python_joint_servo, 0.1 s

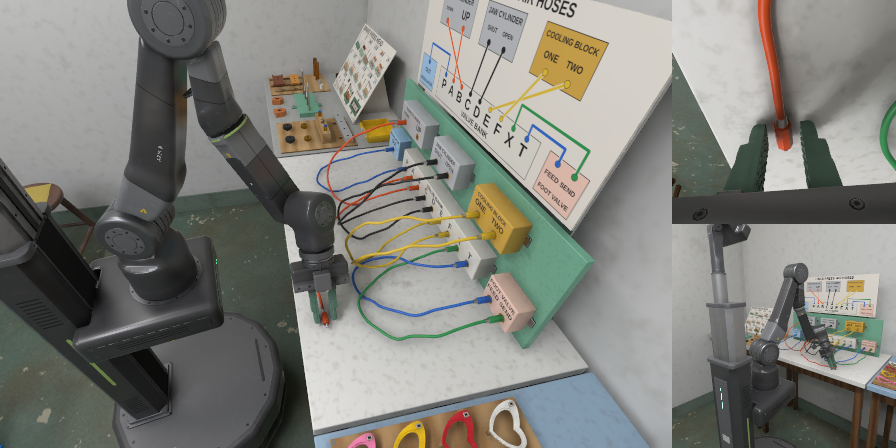R joints 19 35 119 -54 31 125, 386 -251 816, -4 -43 -90, 99 -10 0, 25. Torso joints 380. Base. Camera 278 -635 1439, 24 70 -68, 94 -33 0
arm.servo_j([0.329, 0.614, 2.075, -0.944, 0.547, 2.189])
arm.gripper.move(0.025)
torso.move(0.380)
base.move(0.000, 0.000, 0.000)

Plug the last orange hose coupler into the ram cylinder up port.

arm.servo_j([0.330, 0.614, 2.073, -0.940, 0.549, 2.184])
arm.gripper.move(0.000)
